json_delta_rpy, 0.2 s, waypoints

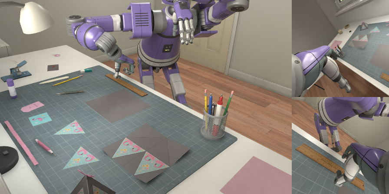R 317 -299 41, 0 0 -100, -48 88 0, 29, tips 16 16 107, 16 77 107, 6 43 74, -10 40 66. L 476 -93 273, 0 0 -100, -100 0 0, 96, tips 15 12 123, 21 -106 124, 4 -106 125, -13 -107 122. Camera 1453 -457 559, -85 20 -48, 22 98 1

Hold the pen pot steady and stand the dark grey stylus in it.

{"right": {"position": {"x": 0.0, "y": 0.0, "z": 8.0}, "rotation": {"roll": 0.1, "pitch": 0.1, "yaw": 0.0}, "thumb": {"thumb_x": 0.0, "thumb_y": -0.4, "thumb_z": 0.0}, "index": {"index_x": -0.1, "index_y": -0.3, "index_z": 0.0}, "middle": {"middle_x": 0.0, "middle_y": 0.0, "middle_z": 0.1}, "ring": {"ring_x": 0.0, "ring_y": 0.0, "ring_z": 0.1}}, "left": {"position": {"x": 0.2, "y": 0.0, "z": 0.0}}}
